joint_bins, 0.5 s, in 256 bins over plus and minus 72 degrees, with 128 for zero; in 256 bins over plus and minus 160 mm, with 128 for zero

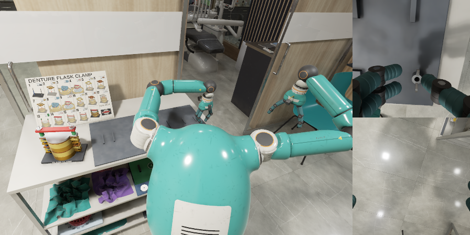R joints 131 118 -71 118 120 -114 -13, 324 -413 261, 0 0 -100, 67 74 0, 126, tips 0 -75 146, 12 74 147, -12 74 147. L joints 115 33 -72 90 -87 93 22, 476 -42 70, 0 0 -100, 49 -87 0, 22, tips 0 20 146, 12 -19 147, -12 -19 146. Torso joints 387. Base. Camera -488 100 810, 79 2 -61, 9 -99 8

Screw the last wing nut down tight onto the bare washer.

128 128 128 128 128 128 127 255 128 128 128 128 128 128 128 128 128 128 128 128 128 128 128 128 45 128 128 128 128 128 128 128 128 128 128 128 125 125
